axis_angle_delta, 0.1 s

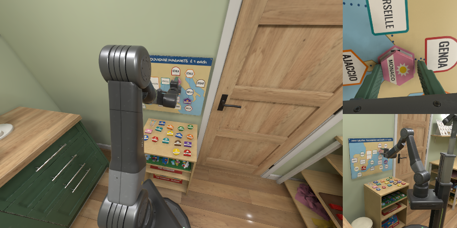R 457 -576 395, 63 -77 5, -3 4 100, 53. Base. Head -40 40. Camera -104 -57 742, 59 -49 -64, -64 -77 0

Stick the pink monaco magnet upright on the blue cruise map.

position: 0.0 -0.1 0.0; rotation: 0.85 0.52 -0.02 0.9; gripper: 6.1
base: 0.0 0.0 0.0
